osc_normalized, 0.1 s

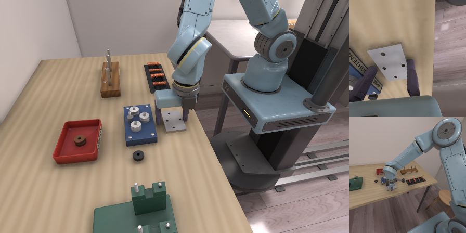R 472 226 14, 0 0 -100, -100 1 0, 65. Base. Camera 609 643 384, -20 -74 -64, -97 23 4

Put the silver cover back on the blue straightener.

[0.000, 0.000, 0.000, 0.000, 0.000, 0.000, -0.32, 0.000, 0.000, 0.000]
